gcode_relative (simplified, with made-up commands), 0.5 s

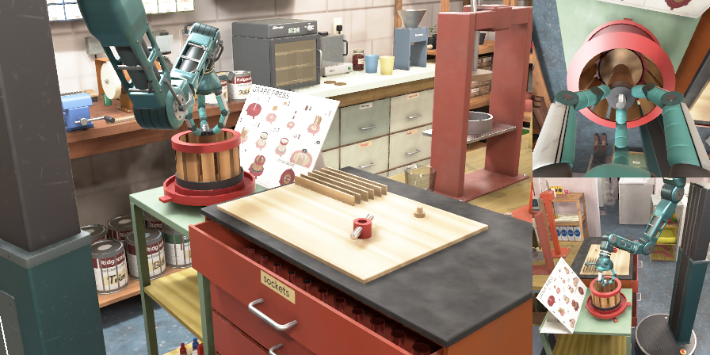R 512 209 121, 0 1 -100, -59 -81 -1, 37, tips 0 -27 152, 23 13 152, -23 13 152. Base. Camera -541 -871 481, 73 61 -32, 63 -77 -4

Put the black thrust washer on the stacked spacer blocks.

G91 G1 X-0.3 Y0.4 Z0.3 A0.0 B0.0 C0.0 S43.6
M100 (thumb) 0.0 -11.1 3.2
M100 (index) 12.5 8.3 3.5
M100 (middle) -12.2 7.7 4.5
